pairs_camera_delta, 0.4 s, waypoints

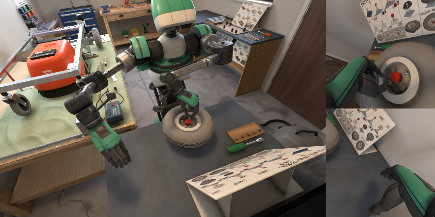R -167 160 571, 7 72 68, 73 43 -53, 95, tips 15 -8 124, 21 102 126, 4 102 125, -12 103 122, -27 100 104. L 136 24 763, 16 64 75, -91 -21 37, 9, tips 15 -30 124, 15 -63 126, 6 -44 74, -10 -40 66, -22 -39 60. Base. Camera 690, -7 -72 -69

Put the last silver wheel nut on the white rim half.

R: position x=+0 y=+0 z=+0 grip=+1 thumb thumb_x=+0 thumb_y=-1 thumb_z=+0 index index_x=+0 index_y=+1 index_z=-1 middle middle_x=+0 middle_y=+0 middle_z=+0 little little_x=+0 little_y=+1 little_z=-1 | L: position x=+11 y=-16 z=-18 rotation rx=-0.8 ry=+2.0 rz=+2.2 grip=+1 thumb thumb_x=+0 thumb_y=+0 thumb_z=+0 index index_x=+0 index_y=-1 index_z=+0 middle middle_x=+0 middle_y=+1 middle_z=+0 ring ring_x=+0 ring_y=+0 ring_z=+0 little little_x=+0 little_y=+0 little_z=+0 | base forward=+0 left=+0 turn_left=+0.0
